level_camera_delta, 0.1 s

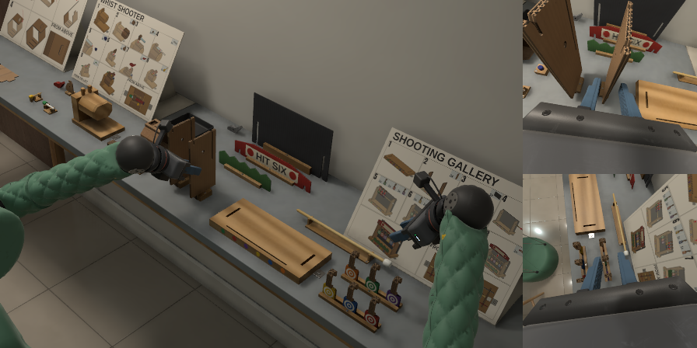R 336 915 1080, -38 75 54, 66 -19 72, 29. L -137 1007 1415, 55 57 60, 73 0 -68, 34. Base. Camera 1124, 3 58 81, 100 -4 0

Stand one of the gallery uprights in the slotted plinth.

R500500500 L517519519500500500500 B500500500
